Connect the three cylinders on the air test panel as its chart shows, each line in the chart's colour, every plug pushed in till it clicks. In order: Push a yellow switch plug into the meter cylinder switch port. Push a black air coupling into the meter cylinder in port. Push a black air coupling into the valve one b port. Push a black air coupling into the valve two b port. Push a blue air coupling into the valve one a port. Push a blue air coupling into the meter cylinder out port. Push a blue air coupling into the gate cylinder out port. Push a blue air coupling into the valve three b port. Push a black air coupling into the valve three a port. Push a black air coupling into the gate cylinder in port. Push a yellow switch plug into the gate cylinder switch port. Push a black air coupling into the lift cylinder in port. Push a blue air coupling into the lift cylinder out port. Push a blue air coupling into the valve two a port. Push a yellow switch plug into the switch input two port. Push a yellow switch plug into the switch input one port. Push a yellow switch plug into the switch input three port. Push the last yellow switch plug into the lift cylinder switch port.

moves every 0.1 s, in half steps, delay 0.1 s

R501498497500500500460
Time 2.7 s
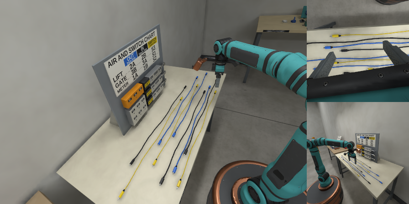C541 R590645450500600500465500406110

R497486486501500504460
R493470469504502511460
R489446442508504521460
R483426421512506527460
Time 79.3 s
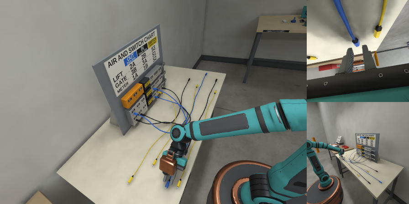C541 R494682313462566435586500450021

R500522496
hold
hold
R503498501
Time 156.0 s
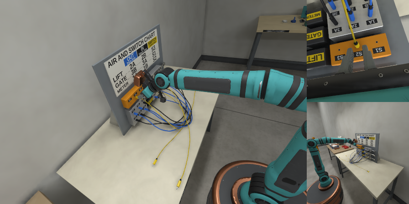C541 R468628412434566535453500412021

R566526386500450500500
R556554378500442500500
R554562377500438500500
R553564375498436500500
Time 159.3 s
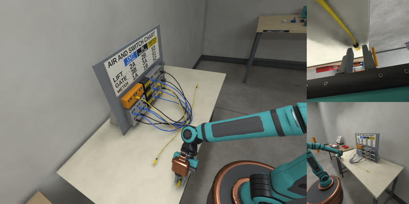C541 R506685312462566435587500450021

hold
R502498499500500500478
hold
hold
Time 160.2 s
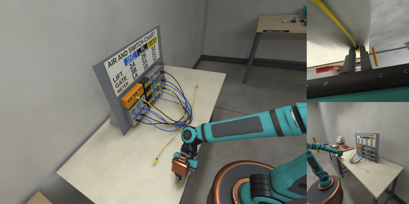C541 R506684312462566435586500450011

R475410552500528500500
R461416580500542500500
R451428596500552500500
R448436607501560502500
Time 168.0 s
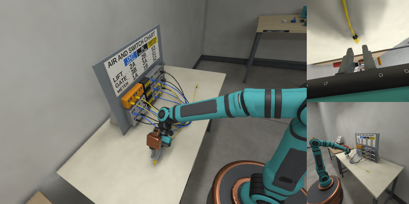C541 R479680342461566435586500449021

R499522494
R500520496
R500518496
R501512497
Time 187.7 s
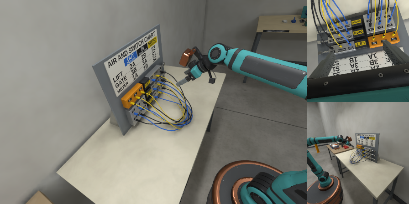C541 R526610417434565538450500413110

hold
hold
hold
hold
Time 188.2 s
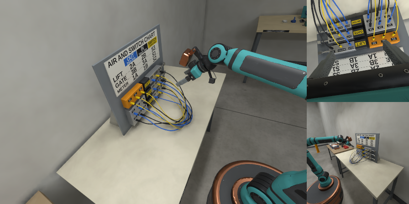C541 R526610417434565538450500413110

done
